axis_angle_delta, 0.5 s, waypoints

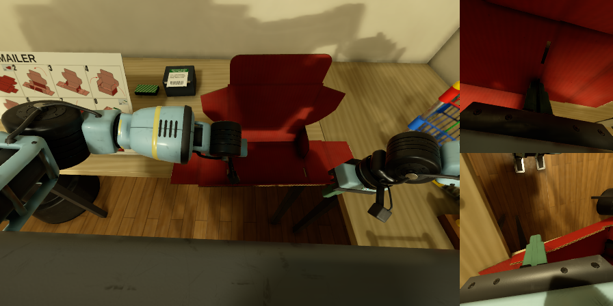R 381 -251 853, 8 28 -96, -5 96 27, 0. L 519 27 818, 44 2 -90, -5 100 0, 3. Base. Head 2 56. Camera 169 3 1334, 56 2 -83, 4 -100 0

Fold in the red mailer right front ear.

right position: 1.0 -2.0 -2.1; rotation: -0.20 0.33 0.92 1.5
left position: -0.2 0.0 -1.1; rotation: -0.02 0.59 -0.81 0.9; gripper: 0.4
base: 0.0 0.0 0.0
